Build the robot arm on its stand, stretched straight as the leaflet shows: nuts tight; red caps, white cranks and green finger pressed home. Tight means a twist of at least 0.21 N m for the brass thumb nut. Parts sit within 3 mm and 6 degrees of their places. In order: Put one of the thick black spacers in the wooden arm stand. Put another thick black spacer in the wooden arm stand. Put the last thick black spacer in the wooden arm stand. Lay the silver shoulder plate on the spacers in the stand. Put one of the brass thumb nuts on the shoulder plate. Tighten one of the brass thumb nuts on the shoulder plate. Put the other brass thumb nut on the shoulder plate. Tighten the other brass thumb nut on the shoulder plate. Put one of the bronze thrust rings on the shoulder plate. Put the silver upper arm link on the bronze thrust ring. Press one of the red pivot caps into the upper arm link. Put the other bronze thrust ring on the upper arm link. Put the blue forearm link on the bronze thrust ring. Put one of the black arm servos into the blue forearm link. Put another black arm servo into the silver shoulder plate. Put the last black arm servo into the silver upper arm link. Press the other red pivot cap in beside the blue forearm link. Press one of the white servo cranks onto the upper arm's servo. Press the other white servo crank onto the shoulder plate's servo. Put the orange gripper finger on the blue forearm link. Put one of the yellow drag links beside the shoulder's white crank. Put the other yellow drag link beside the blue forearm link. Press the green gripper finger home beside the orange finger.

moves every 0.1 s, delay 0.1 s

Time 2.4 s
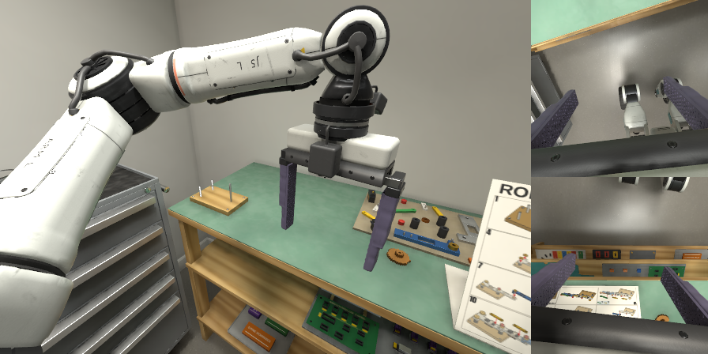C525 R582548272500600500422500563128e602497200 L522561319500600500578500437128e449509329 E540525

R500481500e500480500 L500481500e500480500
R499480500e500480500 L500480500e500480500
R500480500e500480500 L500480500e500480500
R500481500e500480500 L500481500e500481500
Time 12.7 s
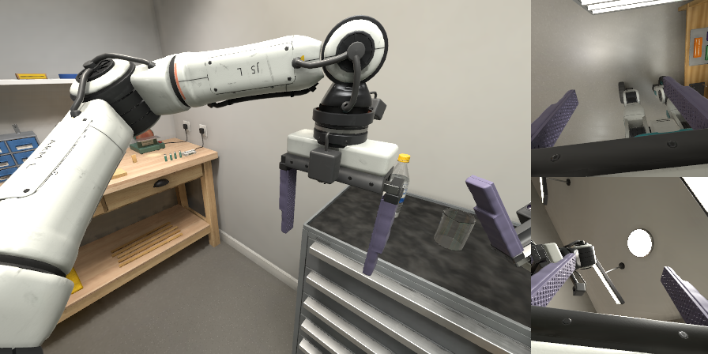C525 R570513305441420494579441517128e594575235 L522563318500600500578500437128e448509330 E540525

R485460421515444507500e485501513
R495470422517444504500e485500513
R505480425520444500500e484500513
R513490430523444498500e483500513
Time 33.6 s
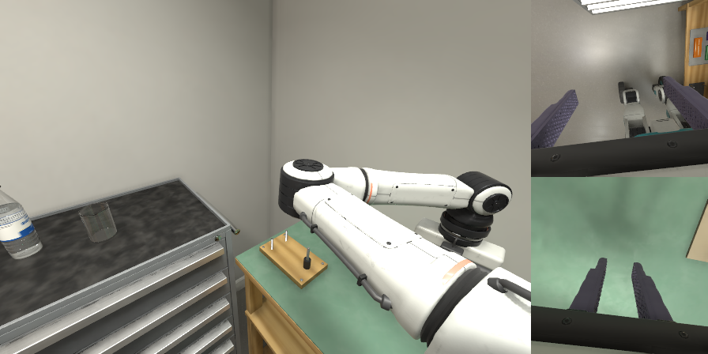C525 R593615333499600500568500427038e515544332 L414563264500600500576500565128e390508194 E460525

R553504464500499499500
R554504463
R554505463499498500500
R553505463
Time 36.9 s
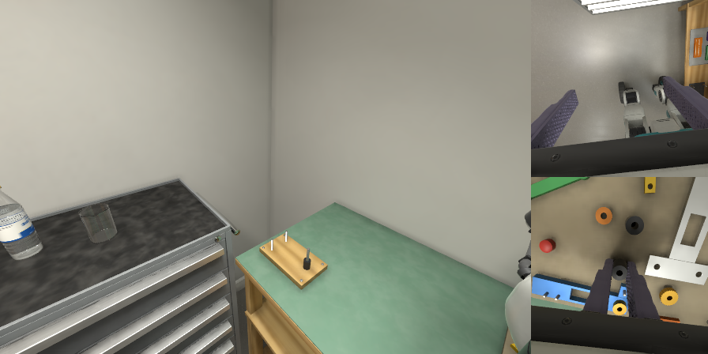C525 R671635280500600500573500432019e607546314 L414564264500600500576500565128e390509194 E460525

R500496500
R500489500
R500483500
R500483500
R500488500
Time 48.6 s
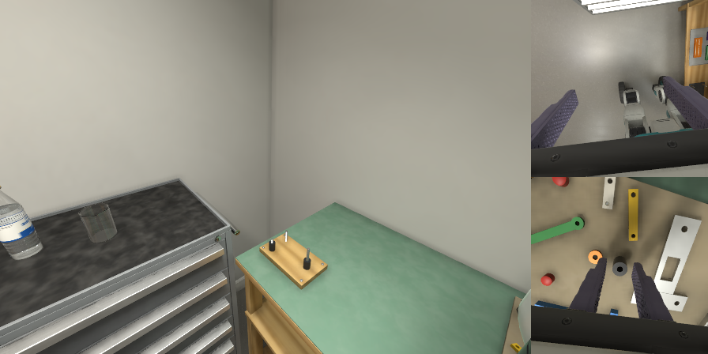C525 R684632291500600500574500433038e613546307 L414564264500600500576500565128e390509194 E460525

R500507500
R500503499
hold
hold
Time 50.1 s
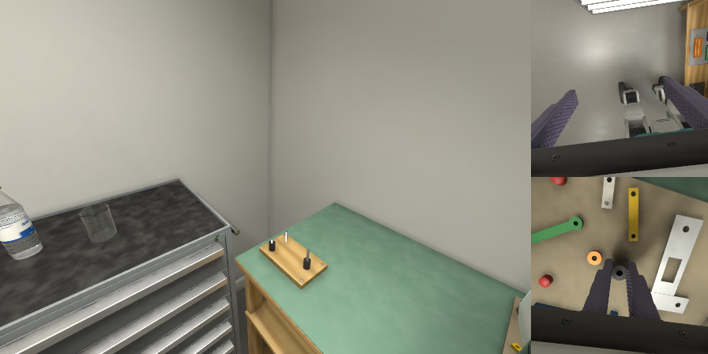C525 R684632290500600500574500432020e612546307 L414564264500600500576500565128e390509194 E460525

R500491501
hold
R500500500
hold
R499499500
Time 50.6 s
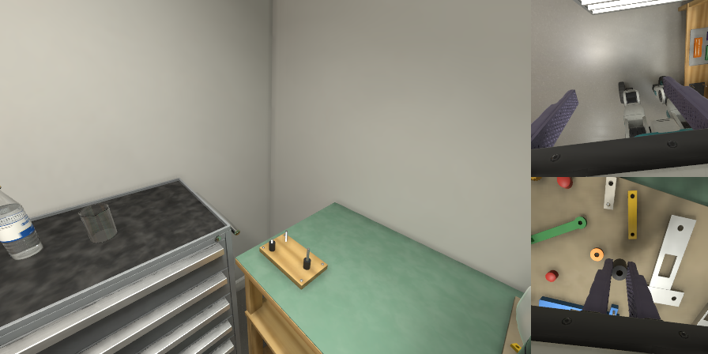C525 R684628291500600500574500432020e612546308 L414564264500600500576500565128e390509194 E460525

R496495502
R490490507
R477488517500501500500
R463490526
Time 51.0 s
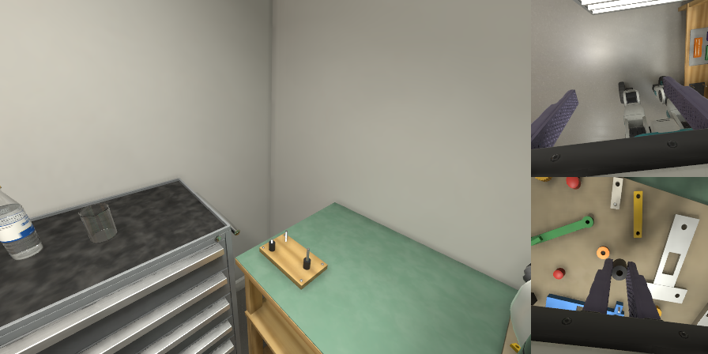C525 R680625293500600500574500432020e610546311 L414563264500600500576500565128e390509195 E460525

R453493533499501500500
R448495536e448507540
R446496538500501501500
R445497538500502502500
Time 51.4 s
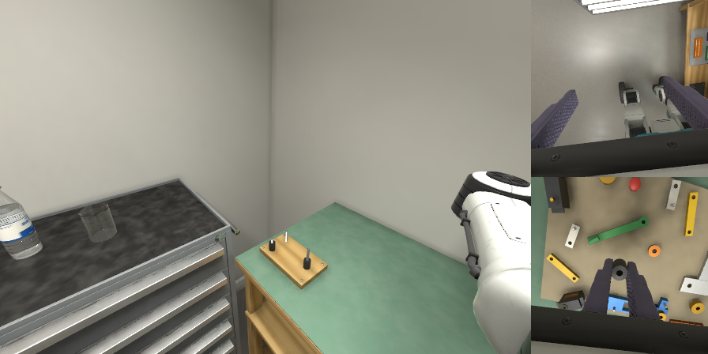C525 R659621307502600500573499431020e590547328 L414563264500600500576500565128e390508194 E460525

R445497538
R446497537500501501500
R446497537500501501500
R446497538e442500507
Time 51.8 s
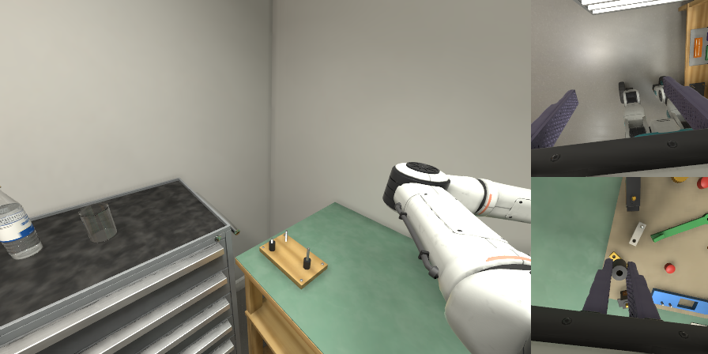C525 R636620323501600500571499430020e565547338 L414563264500600500576500565128e390508194 E460525

R446497538499502501500
R446497537
R446497537500501501500
R446496538
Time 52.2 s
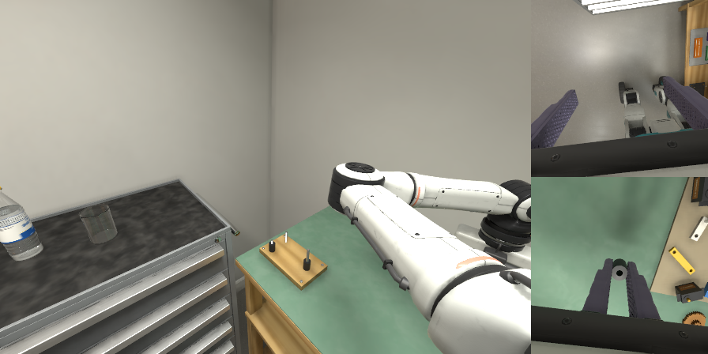C525 R611619339501600499570499428020e539548339 L414564264500600500576500565128e390509194 E460525

R447496537500501501500
R447497537500502501500
R446497538e461500484
R446497538501501500500
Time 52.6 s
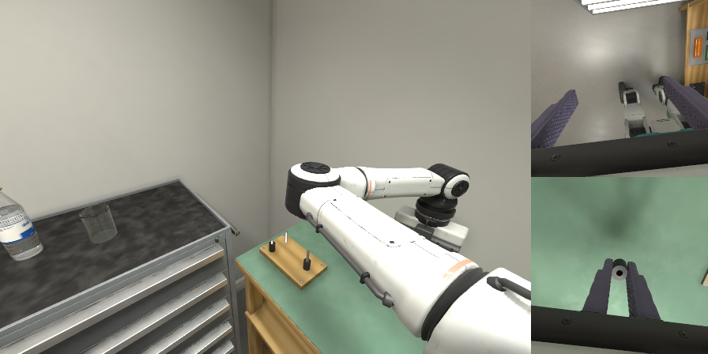C525 R588618356500600499568499427020e518546334 L414564264500600500576500565128e390509194 E460525

R447496538
R447496538500501501500
R447497537500501501500
R447497537
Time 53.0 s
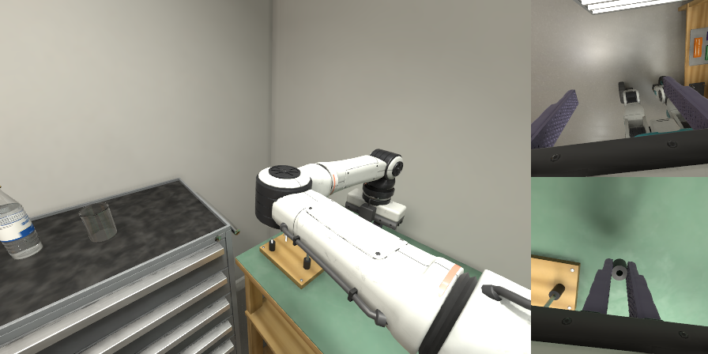C525 R564615372500600499567499426020e505545327 L414563264500600500576500565128e390508195 E460525

R446496538501501501500
R446496538501502501500
R447497537
R448498537501501500500
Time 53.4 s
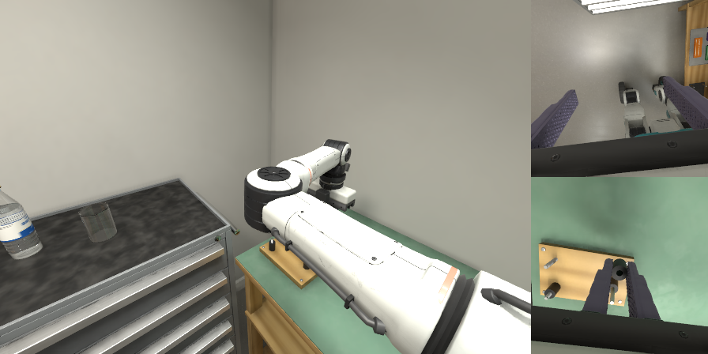C525 R540614388500600499566499425020e501544324 L414563264500600500576500565128e390508194 E460525

R453499534501502500500
R459502530
R469508524
R479513517
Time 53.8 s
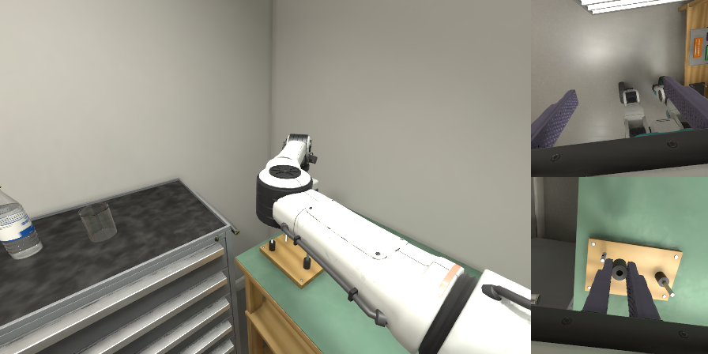C525 R520614401501600499565498424020e506545327 L414563264500600500576500565128e390509194 E460525

R490514509
R497511503
R501506500
R501502500
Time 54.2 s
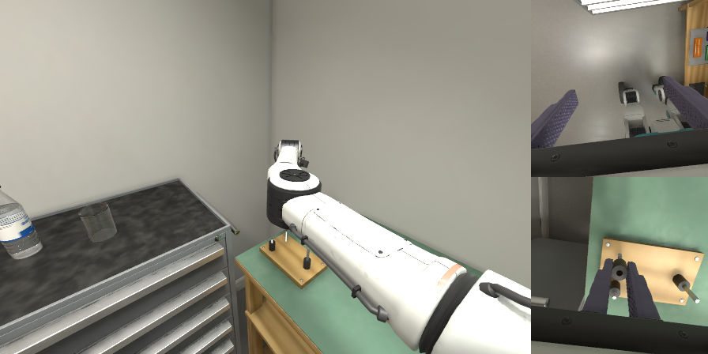C525 R515619404500600500564500424020e510547330 L414563264500600500576500565128e390509194 E460525

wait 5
R501500500
hold
hold
hold
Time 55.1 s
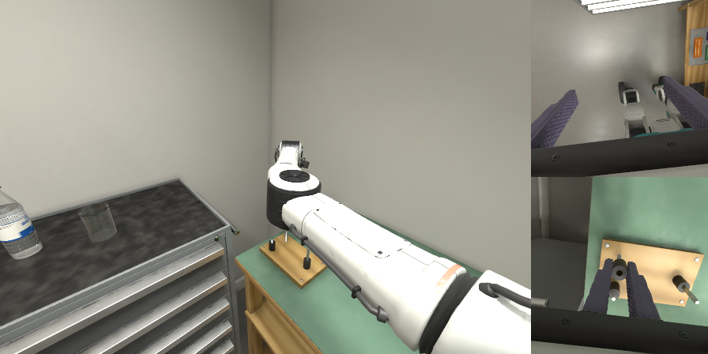C525 R516619404500600500564500424020e510548329 L414563264500600500576500565128e390509194 E460525

R500501500
R500502500
R499505500
R499506500
R500504500
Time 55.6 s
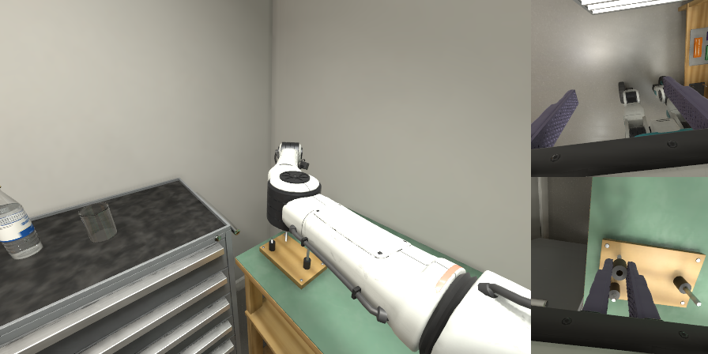C525 R515621404500600500564500424020e510548330 L414563264500600500576500565128e390509194 E460525

hold
hold
R500505500
R500510500
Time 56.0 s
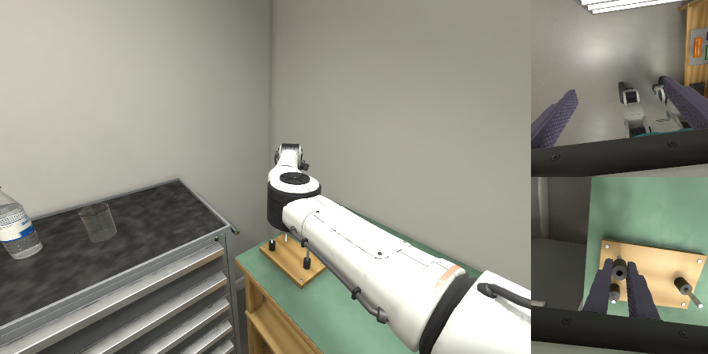C525 R516621404500600500564500424020e510549330 L414563264500600500576500565128e390509194 E460525

R500516500
R500519501
R500518501
R500514500
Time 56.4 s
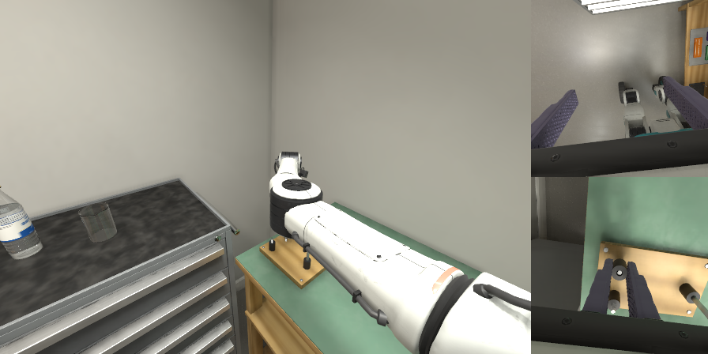C525 R516629404501600500565499424020e511552330 L414563264500600500576500565128e390509194 E460525

R500509500
R500505500
R500503500
hold
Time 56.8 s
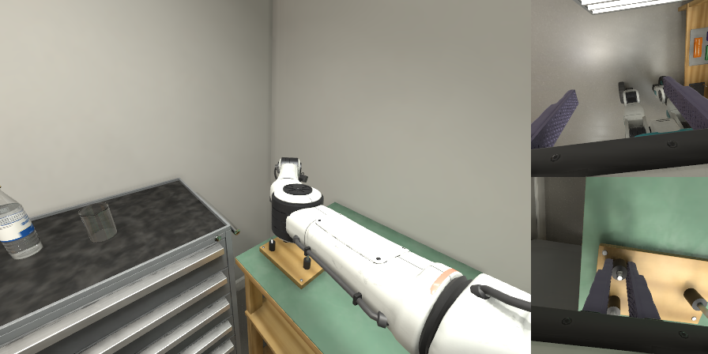C525 R516632404500600500564500424020e512554330 L414563264500600500576500565128e390509194 E460525

hold
R500500500500500500510
hold
hold
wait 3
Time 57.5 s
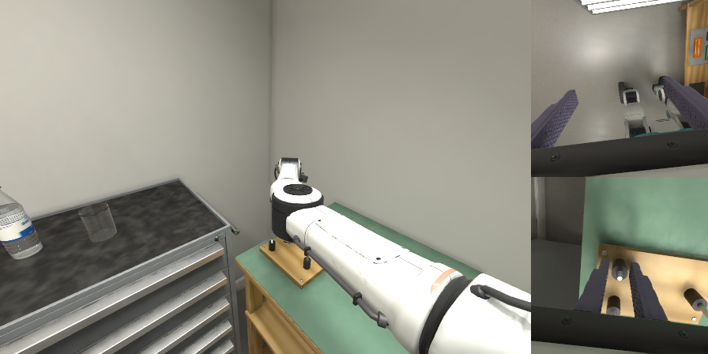C525 R515632404500600500564500424030e512554330 L414563264500600500576500565128e390509194 E460525

R500496500
R500489500
R503477498
R509464494
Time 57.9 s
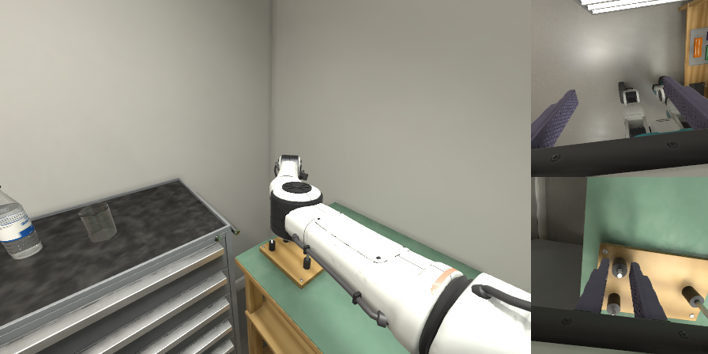C525 R516629404500600500565500424030e511553330 L414563264500600500576500565128e390509194 E460525

R521465485
R537479473
R549493465
R554500462499499500500
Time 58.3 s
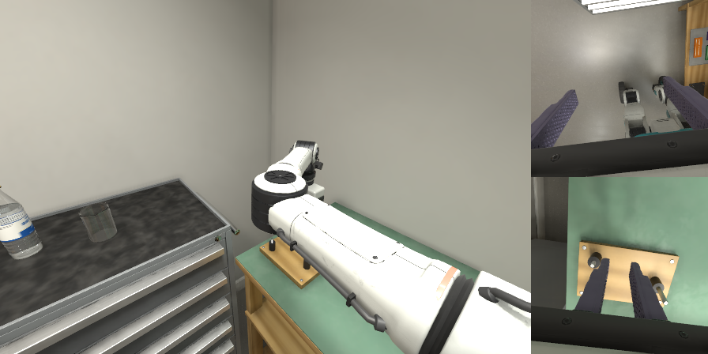C525 R528617396500600501564501424030e504546326 L414563264500600500576500565128e390509195 E460525

R554502461499499500526
R555503461
R555503461499499499500
R555503460
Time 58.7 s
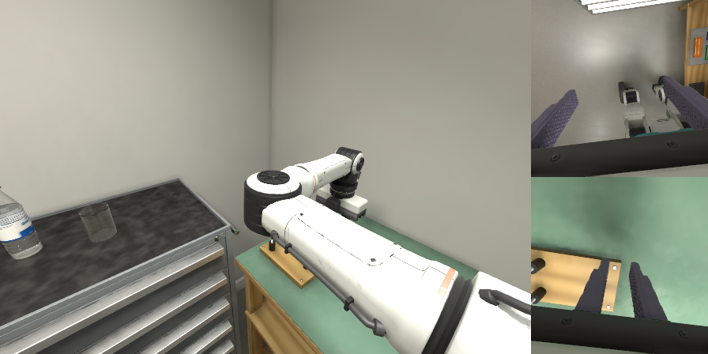C525 R552618380499600501565501424041e501545324 L414563264500600500576500565128e390509195 E460525

R555503460
R555503461
R555502462499499500500
R555502462
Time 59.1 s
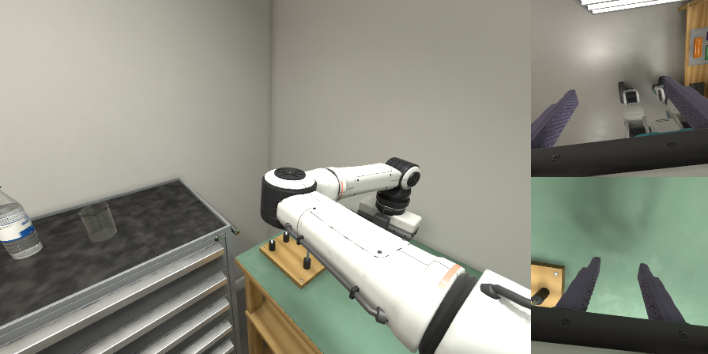C525 R576619363500600501566501425056e507546328 L414563264500600500576500565128e390509194 E460525

R554502461
R554502461499499499500
R554502462
R554502462
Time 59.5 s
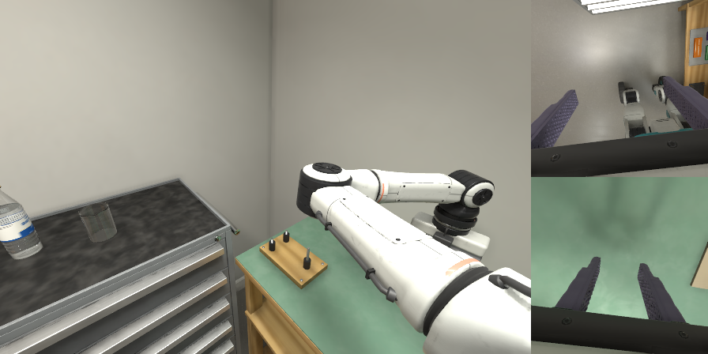C525 R600619346499600500567500426056e524547336 L414563264500600500576500565128e390509194 E460525

R554502461500499499500
R554502461
R554502462e556506500
R554502462e558505495
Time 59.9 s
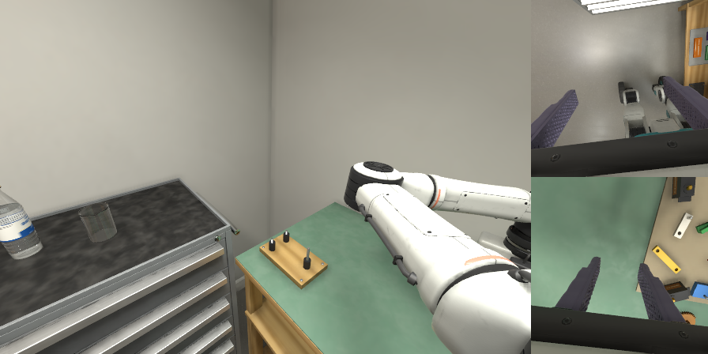C525 R624620330500600500568500427056e547548340 L414563264500600500576500565128e390509194 E460525

R554502462e558504490
R554501462500499499500
R554501462
R554502461
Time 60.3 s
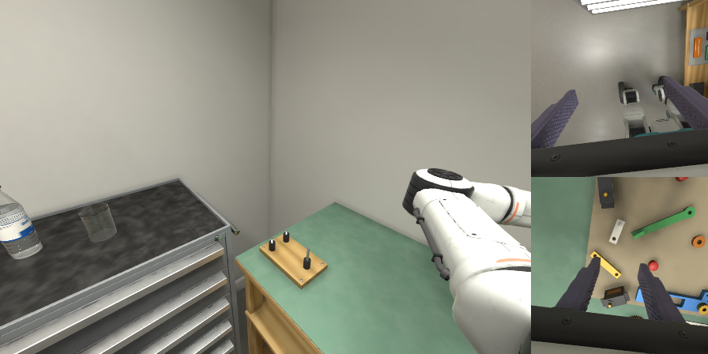C525 R648621313499600500569500427056e573549336 L414563264500600500576500565128e390509194 E460525

R554502461500499499500
R554502462
R554502462
R553502463
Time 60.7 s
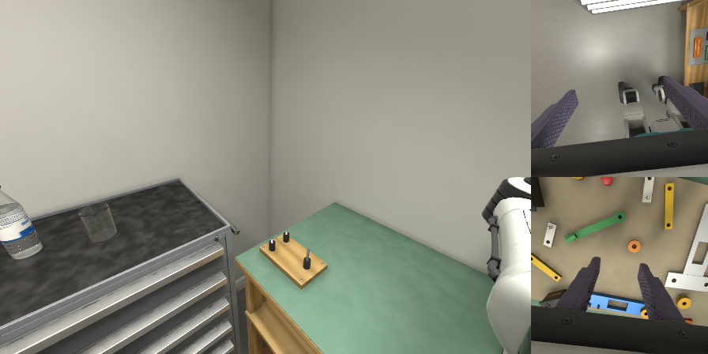C525 R672622296499600500569500428056e599547322 L414563264500600500576500565128e390509194 E460525

R550502465500499499500
R543504471
R536507476
R526511483
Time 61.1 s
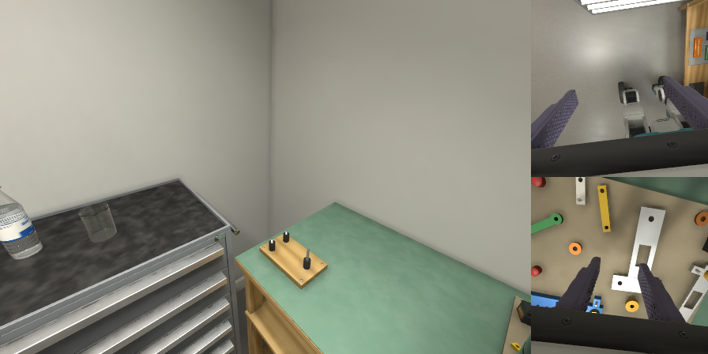C525 R692623282499600499570500429056e618545298 L414563264500600500576500565128e390509195 E460525

R519515489
R512515495
R505513498
R502508501
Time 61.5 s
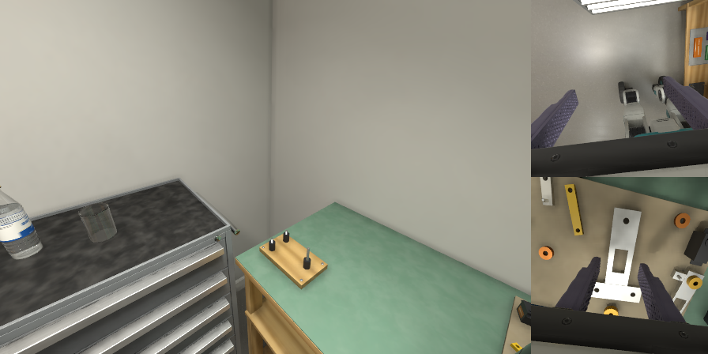C525 R699629277500600499570500429056e625551277 L414563264500600500576500565128e390509195 E460525

hold
hold
R500501501
R500505500
R500509500e502508488
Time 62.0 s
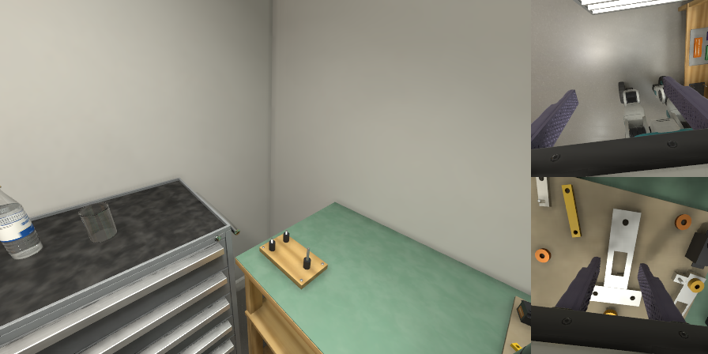C525 R700631277500600500570500429056e625552275 L414563264500600500576500565128e390509195 E460525

R499511499e501514480
R499512499e500516478
R498510500
R499506501
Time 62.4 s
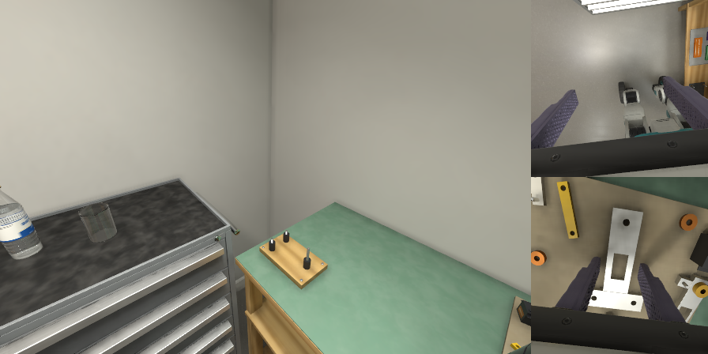C525 R699635277500600499570499429056e625557268 L414563264500600500576500565128e390509195 E460525

R500502500
hold
hold
R500500500500500500460
R500500500500500500460
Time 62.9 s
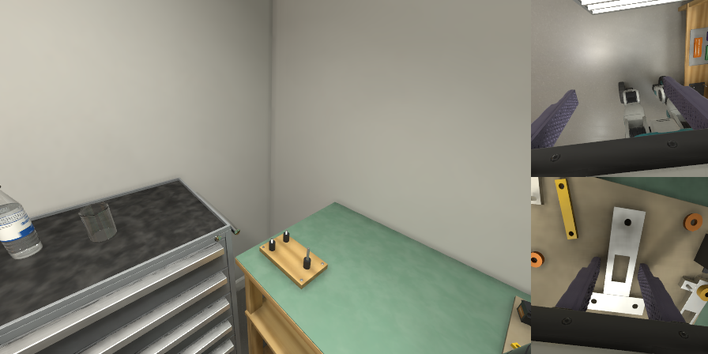C525 R699637277500600500570500429056e625558268 L414563264500600500576500565128e390508194 E460525

R500500500500500500460
hold
R500500500500500500460
hold
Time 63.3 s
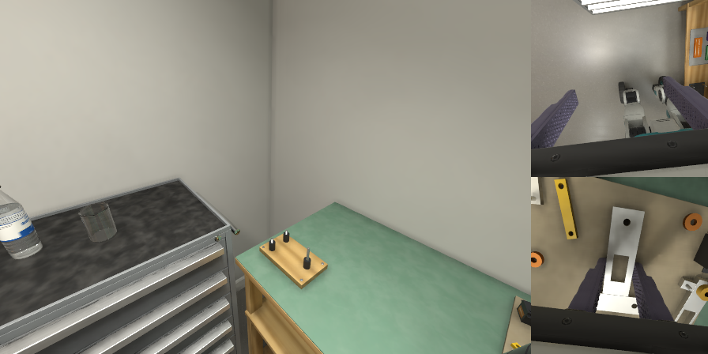C525 R699637277500600499570499429039e625558268 L414563264500600500576500565128e390508194 E460525

R501496500e500495506
R502489500e501488513
R502483501e501485515
R500482500500500500500e501484517
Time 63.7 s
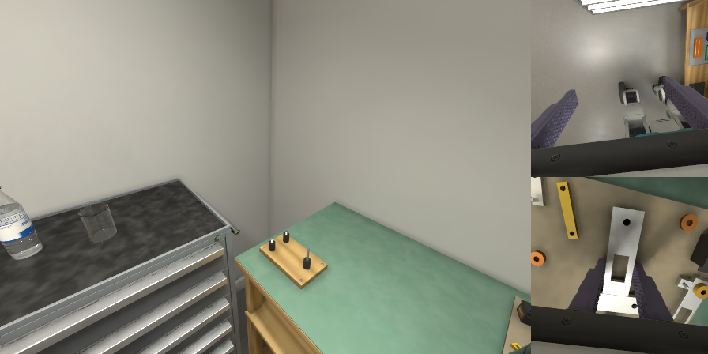C525 R699634277500600500570500429039e625556270 L414563264500600500576500565128e390509194 E460525

R499486500e501487515
Re500494506
hold
hold
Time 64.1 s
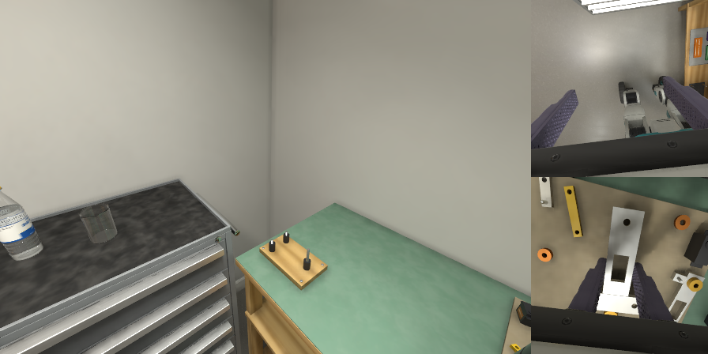C525 R700631277500600500570500429039e625552275 L414564264500600500576500565128e390509194 E460525

hold
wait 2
R500498499
hold
hold
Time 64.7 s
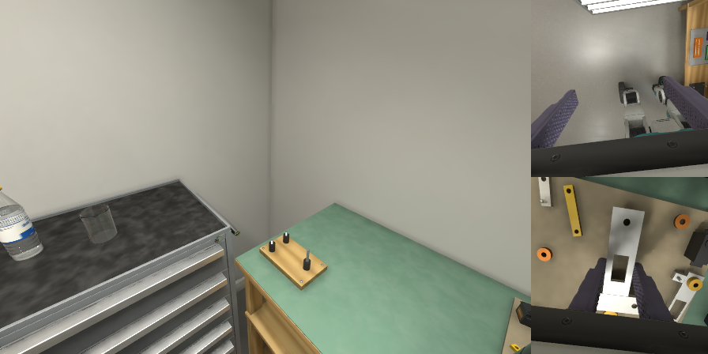C525 R699630277500600500570500429039e625552276 L414564264500600500576500565128e389509194 E460525

hold
R498491501 L500497500
R495484503500501500500
R487484509500503500500
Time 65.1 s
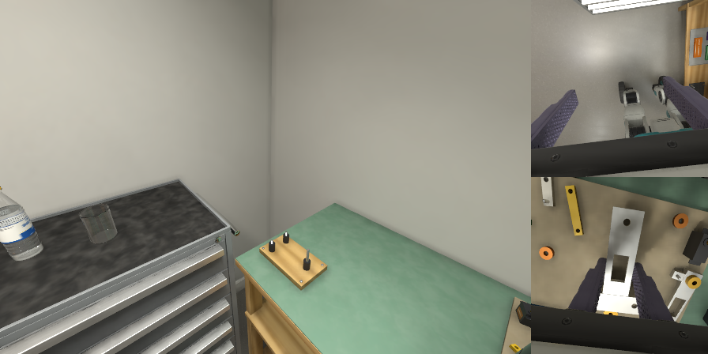C525 R699628277500600500570500428039e625551278 L414564264500600500576500565128e389509194 E460525

R479488513500506501500
R475490515499507501500
R467492519499508501500
R456493527499511500500
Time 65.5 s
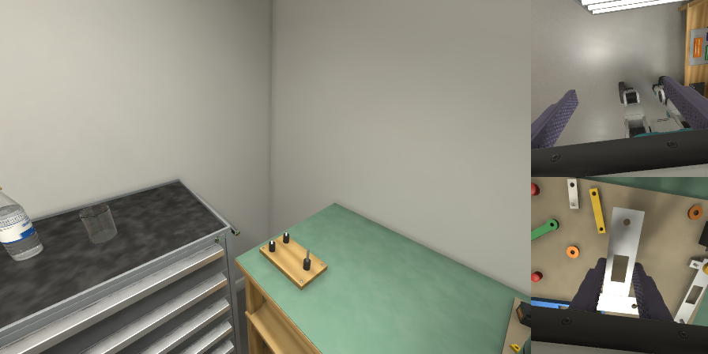C525 R690623283500600500563500423039e618545297 L414564264500600500576500565128e390509194 E460525

R449494532499514500500
R445494533499514501500
R445494533500514502500
R445495534500515502500
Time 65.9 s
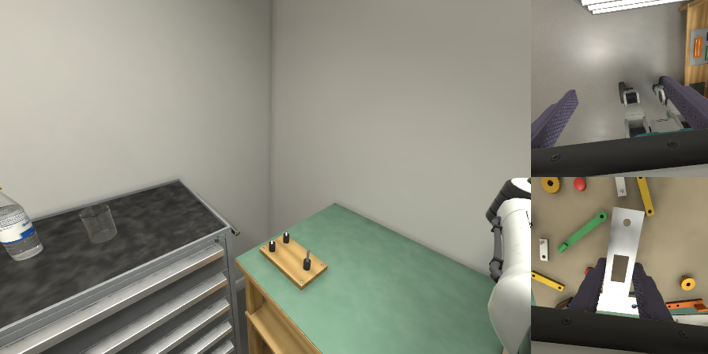C525 R667620297501600500547499412039e599547321 L414564264500600500576500565128e390509194 E460525

R445495535500515502500
R444494535500515501500e444505526
R445494534500515501500
R445495534500515501500
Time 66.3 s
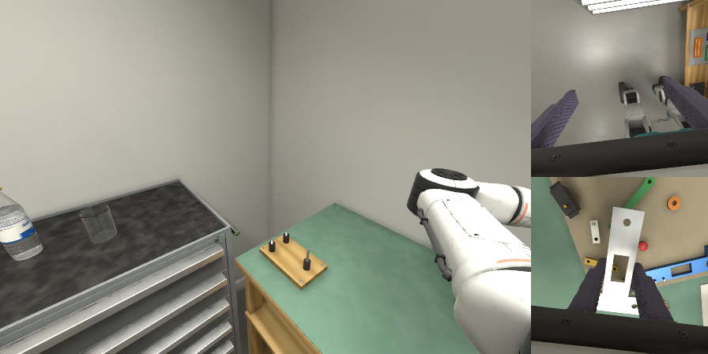C525 R643618312501600500526500403039e575549335 L414564264500600500576500565128e390509194 E460525

R445495535500515502500
R445494535500515502500
R445495535500515501500
R445495534499514501500e441498495
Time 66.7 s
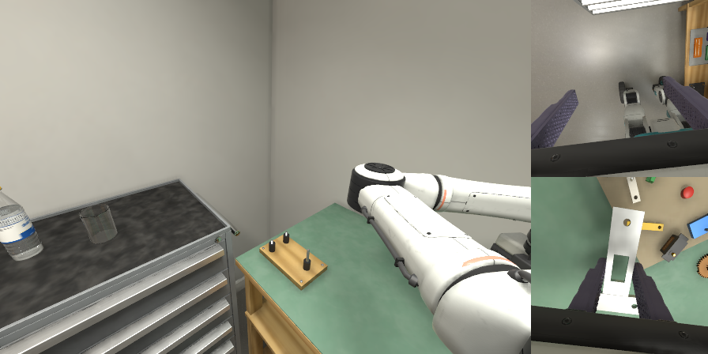C525 R619616326500600500504500400039e548548340 L414564264500600500576500565128e390509194 E460525

R445494534500514501500e444499490 Le500500500
R446494535500514501500 L500500500
R446495534500514501500
R445495534500515501500
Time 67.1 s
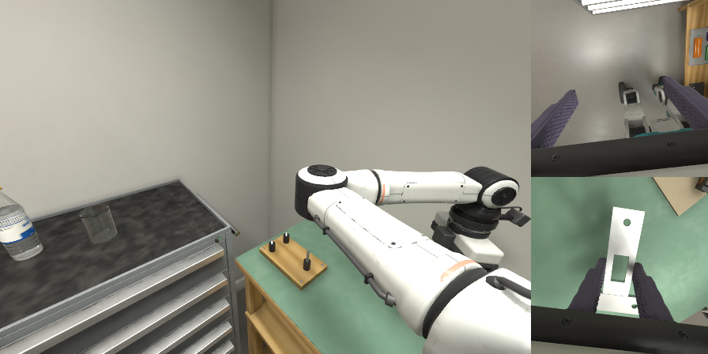C525 R595614341500600500482500402039e522548335 L414564265500600500576500565128e390509195 E460525

R446494535500515501500
R446495535500514501500
R446495535501514501500
R446494534501515500500
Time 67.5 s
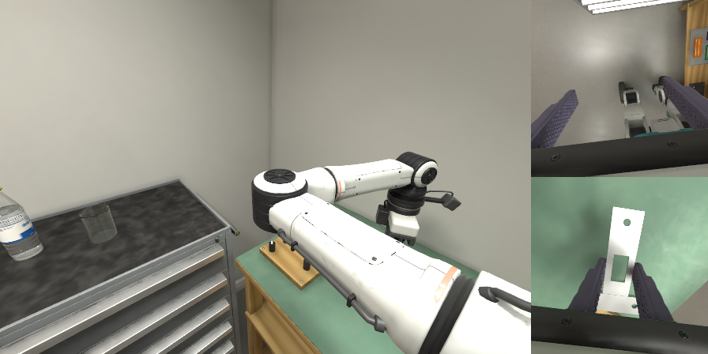C525 R570612356500600499461499408039e504546326 L414564264500600500576500565128e390509194 E460525

R445494534500515500500
R445495534500515501500
R446496534501514501500
R447496534501514501500
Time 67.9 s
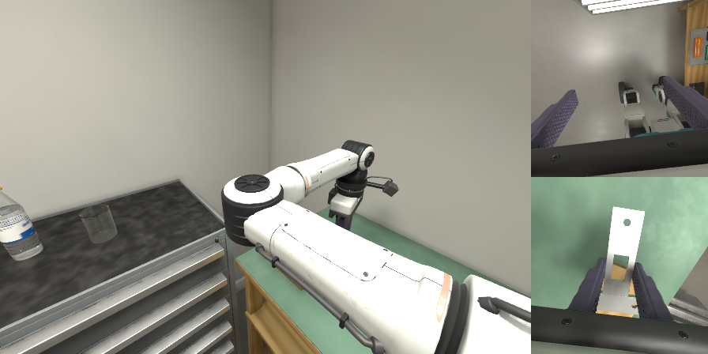C525 R546610371500600499442500419039e494545318 L414564264500600500576500565128e390509194 E460525

R450498533501514501500
R454500530501513501500
R463505524500510501500
R474511517500507501500
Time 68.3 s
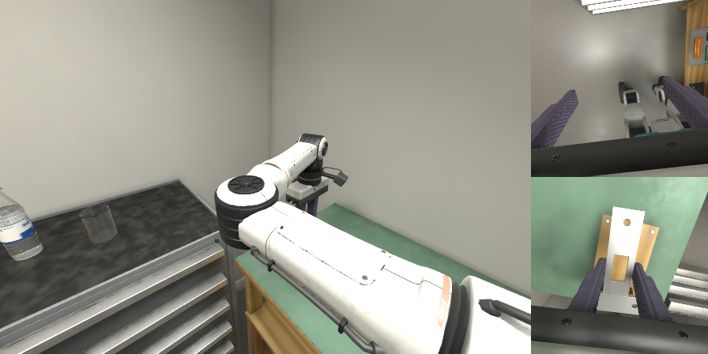C525 R524609384500600500427500432039e492544316 L414564264500600500576500565128e390509194 E460525

R485514511501505501500
R494512505
R500507501
hold
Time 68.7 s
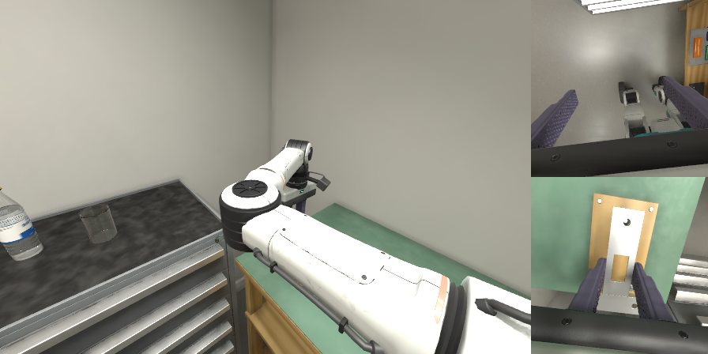C525 R518614388500600500423500436039e494546317 L414564264500600500576500565128e390509194 E460525

R501501500
R500500500
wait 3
R500501500
R500502500
